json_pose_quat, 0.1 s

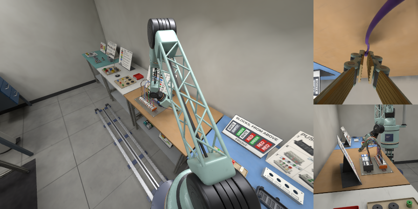R 685 -281 64, -19 -68 -71, 96 -27 0, 8. Base. Head -20 44. Camera 57 182 861, 67 -25 -70, -34 -94 0
{"arm": {"position": [0.685, -0.281, 0.064], "rotation": [0.230, 0.735, 0.560, -0.304], "gripper": 0.008}, "base": [0.000, 0.000, 0.000], "head": [-0.351, 0.769]}

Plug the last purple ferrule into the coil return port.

{"arm": {"position": [0.694, -0.273, 0.088], "rotation": [0.152, 0.801, 0.517, -0.263], "gripper": 0.000}}
